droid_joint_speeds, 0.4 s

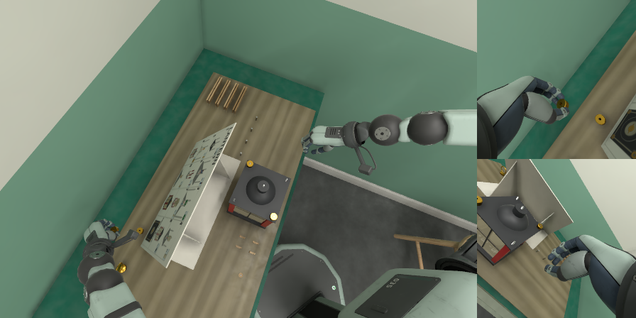R joints 150 29 31 118 15 -6 -42, 494 -98 272, 6 5 -100, 77 64 8, 8, tips 12 29 104, 19 50 105, 5 50 105, -8 34 55. L joints 114 51 23 63 15 -14 -35, 614 497 117, 7 -18 -98, -94 -35 0, 15, tips 13 -26 104, 20 -53 105, 5 -53 105, -8 -35 48. Torso joints 727. Base. Camera 388 274 880, 28 -27 -92, -53 -85 8

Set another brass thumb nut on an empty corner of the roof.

[0.00, 0.00, 0.00, 0.00, 0.00, 0.00, 0.00, 0.90, 0.000, 0.000, 0.000, 0.000, 0.000, 0.000, 0.000, 0.000, 0.000, 0.000, 0.000, 0.000, 0.72, -0.11, -0.19, 0.09, 0.46, -0.32, -0.04, 1.00, 0.000, 0.000, 0.000, 0.000, 0.000, 0.000, 0.000, 0.000, 0.000, 0.000, 0.000, 0.000, 0.000, 0.000, 0.000, 0.000]
